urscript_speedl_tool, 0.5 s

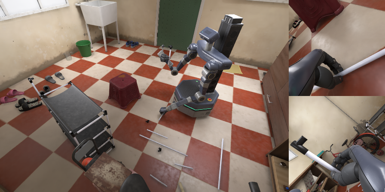R 265 709 1387, 67 -12 -73, -74 -18 -65, 7, tips 16 34 124, 24 56 125, 5 56 124, -10 43 56, -22 42 51. L 247 1361 1185, -3 100 1, 89 3 -45, 7, tips 14 -33 125, 25 -54 126, 6 -55 126, -10 -42 56, -22 -41 51. Base. Camera 1392, 1 67 74, 100 -1 0

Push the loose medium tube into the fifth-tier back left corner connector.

speedl(in_tool([-0.184, 0.064, 0.045, -0.36, -0.09, 0.06]), a=5) # right
rq_move(255) # right
set_thumb([0.000, 0.000, 0.000]) # right
set_index([0.000, 0.000, 0.000]) # right
set_middle([0.000, 0.000, 0.000]) # right
set_ring([0.000, 0.000, 0.000]) # right
set_little([0.000, 0.000, 0.000]) # right
speedl(in_tool([-0.017, -0.005, -0.101, 0.00, 0.00, 0.04]), a=5) # left
rq_move(255) # left
set_thumb([0.000, 0.000, 0.000]) # left
set_index([0.000, 0.000, 0.000]) # left
set_middle([0.000, 0.000, 0.000]) # left
set_ring([0.000, 0.000, 0.000]) # left
set_little([0.000, 0.000, 0.000]) # left
set_base([0.000, 0.000, 0.000])
